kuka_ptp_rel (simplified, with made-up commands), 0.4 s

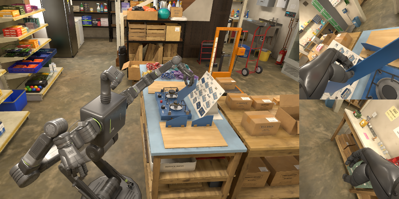R joints 125 110 -56 129 -81 115 -145, 202 -463 244, 0 0 -100, 94 -34 0, 26, tips 15 26 125, 24 67 125, 6 68 125, -10 40 66, -21 39 60. L joints 138 89 -92 79 96 -88 -16, 403 588 261, 13 -2 -99, -98 14 -13, 0, tips 15 -38 124, 24 -52 125, 6 -53 126, -10 -42 58, -22 -40 53. Torso joints 235. Base. Camera 705 -914 962, -34 80 -49, 91 41 3

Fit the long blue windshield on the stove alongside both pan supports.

R: GRIP(26.0)
L: PTP_REL {A1 -2.09, A2 4.44, A3 1.70, A4 6.19, A5 -16.28, A6 0.80, A7 19.05}
